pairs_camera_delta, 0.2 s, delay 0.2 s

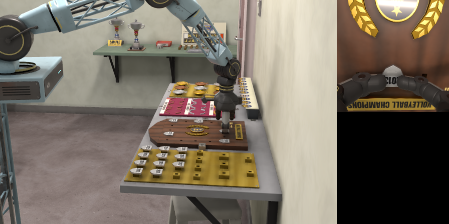R 240 78 1822, 2 93 36, 12 -36 93, 15, tips 0 -22 155, 30 122 159, 0 16 159, -30 123 158. Base. Camera 651, 0 -95 -30

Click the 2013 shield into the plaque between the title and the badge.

position x=-1 y=+22 z=+8 rotation rx=+0.1 ry=-0.1 rz=+0.2 grip=+1 thumb thumb_x=+0 thumb_y=-1 thumb_z=+2 index index_x=+0 index_y=-2 index_z=+2 middle middle_x=+0 middle_y=+0 middle_z=+1 ring ring_x=+0 ring_y=-1 ring_z=+1 | base forward=+0 left=+0 turn_left=+0.0
